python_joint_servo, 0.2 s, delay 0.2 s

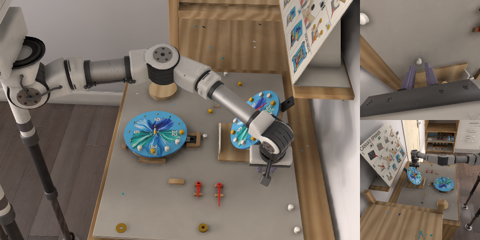R joints -15 94 107 59 93 90 50, 889 -73 45, 3 34 -94, -100 7 -1, 24. Torso joints 627. Base. Camera 659 -942 1089, -1 72 -70, 100 1 -1
arm.servo_j([-0.263, 1.643, 1.865, 1.026, 1.626, 1.573, 0.879])
arm.gripper.move(0.024)
torso.move(0.627)
base.move(0.000, 0.000, 0.000)

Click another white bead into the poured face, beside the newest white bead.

arm.servo_j([-0.258, 1.620, 1.878, 1.013, 1.638, 1.552, 0.878])
